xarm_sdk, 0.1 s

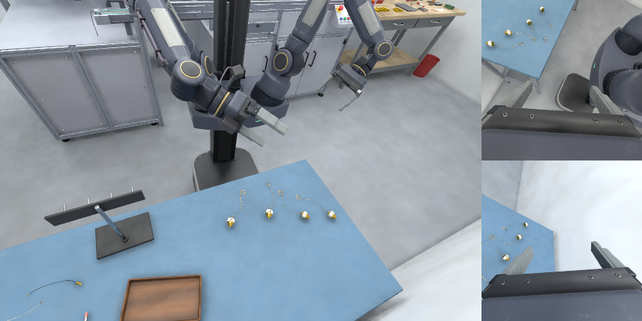R 545 -104 363, 55 75 -37, 52 4 85, 110. L 290 292 243, 13 -67 -73, -93 -34 14, 110. Camera 869 -320 724, -57 27 -77, 30 95 10
right.set_servo_cartesian([544.5, -104.3, 362.9, 113.4, -21.8, 134.6])
right.set_gripper_position(850)
left.set_servo_cartesian([289.5, 291.5, 243.1, 169.3, -41.9, -62.8])
left.set_gripper_position(850)

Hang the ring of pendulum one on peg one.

right.set_servo_cartesian([563.8, -35.5, 348.8, 110.9, -14.1, 136.8])
left.set_servo_cartesian([289.6, 291.7, 243.0, 169.3, -41.9, -62.8])
